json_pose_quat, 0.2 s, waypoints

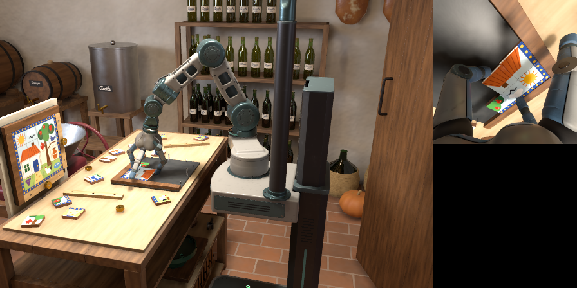R 484 -29 868, 20 0 -98, 98 0 20, 79, tips 0 -50 158, 124 0 138, 0 48 157, -124 0 138. Base. Camera -165 1301 1510, 24 -90 -35, -97 -26 0
{"arm": {"position": [0.484, -0.029, 0.868], "rotation": [0.071, 0.703, 0.705, 0.069], "gripper": 0.079, "thumb": [0.000, -0.050, 0.158], "index": [0.124, 0.000, 0.138], "middle": [0.000, 0.048, 0.157], "ring": [-0.124, 0.000, 0.138]}, "base": [0.000, 0.000, 0.000]}

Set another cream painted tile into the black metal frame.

{"arm": {"position": [0.484, -0.029, 0.867], "rotation": [0.072, 0.703, 0.704, 0.071], "gripper": 0.077, "thumb": [0.000, -0.047, 0.157], "middle": [0.000, 0.049, 0.157], "ring": [-0.125, 0.000, 0.138]}}
